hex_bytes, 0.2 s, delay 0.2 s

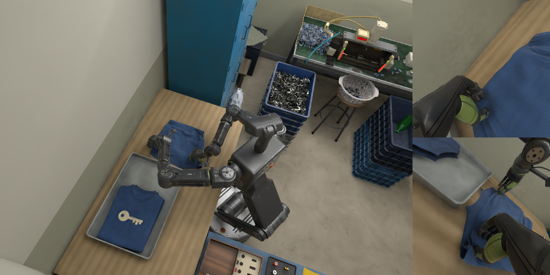R 85 1668 859, 2 100 -1, -96 2 27, 22, tips 15 28 124, 21 65 126, 4 65 125, -13 65 122, -28 66 109. L -186 1660 966, 1 100 -1, 77 -2 -63, 21, tips 15 -29 124, 21 -65 125, 4 -65 125, -13 -66 121, -28 -68 109. Base. Camera 2490, 8 84 53, 100 -9 0

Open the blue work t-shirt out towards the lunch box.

8017FE808800800800F3A80583C7F78007E48018007EF8057FF7F08028008008007FF7FE815800800800CD580C7D37FF8008127FF80080C7FF80084E8007FF84F800800800800
